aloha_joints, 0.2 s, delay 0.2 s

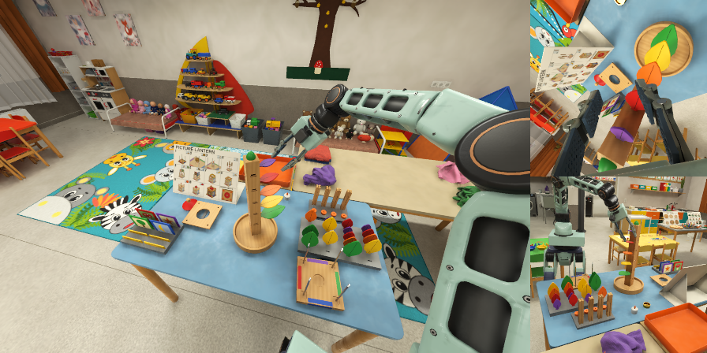R joints 2 41 51 74 -1 61 50, 499 419 408, -11 55 -83, -26 -82 -51, 54. Torso joints 388. Base. Camera -8 180 794, 65 40 -64, 52 -85 0
[0.035, 0.719, 0.897, 1.299, -0.013, 1.062, 0.874, 0.39, 0.388, 0.000, 0.000, 0.000]

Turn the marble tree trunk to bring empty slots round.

[-0.190, 0.660, 0.714, 1.212, -0.139, 1.190, 1.218, 0.57, 0.388, 0.000, 0.000, 0.000]
